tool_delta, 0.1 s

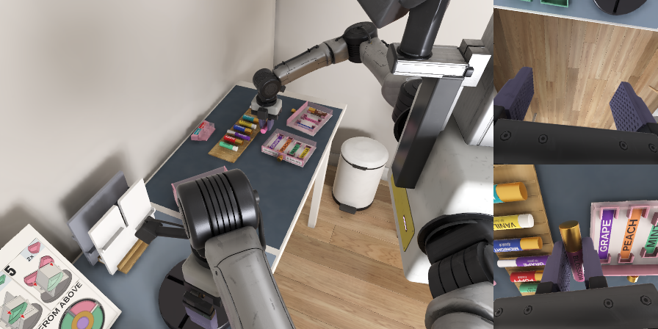R 60 766 1027, 3 100 8, 92 0 -39, 18. L -40 470 248, -2 100 0, 47 0 88, 94. Base. Camera 834, -1 68 73, 100 1 0

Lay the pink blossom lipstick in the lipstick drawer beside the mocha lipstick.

R525520502503500466494 L500500500 B500500500
